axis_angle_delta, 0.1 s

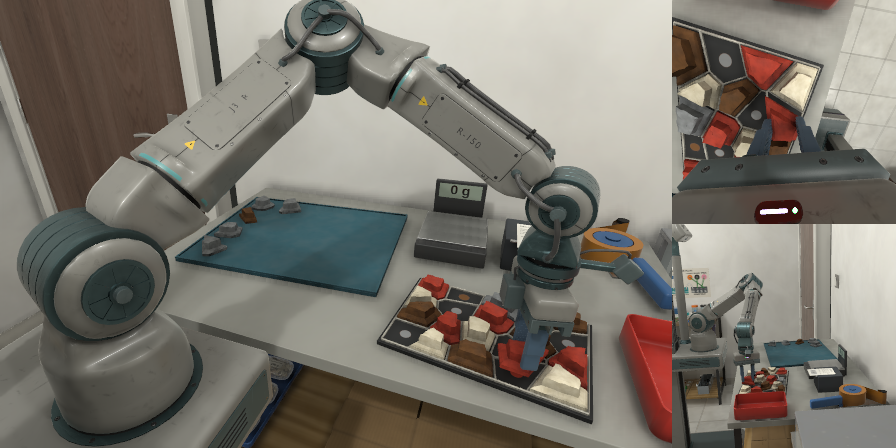R 312 -453 55, 0 0 -100, -98 -21 0, 34. Base. Camera -179 -363 455, 84 33 -43, 36 -93 -1

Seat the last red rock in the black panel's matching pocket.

position: -0.1 0.1 -1.5; rotation: -0.63 -0.03 0.78 0.2; gripper: 0.0
base: 0.0 0.0 0.0
